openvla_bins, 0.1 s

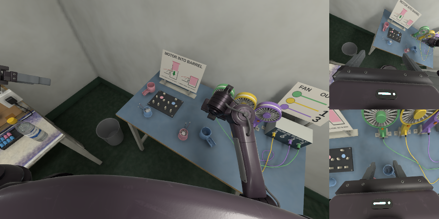R 237 19 659, 24 20 95, 84 44 -30, 51. L -413 -92 434, 47 1 88, 88 11 -46, 110. Base. Camera 741, 0 -57 -82

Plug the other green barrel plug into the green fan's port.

127 129 125 128 128 128 117 128 128 128 128 128 128 255 128 128 128
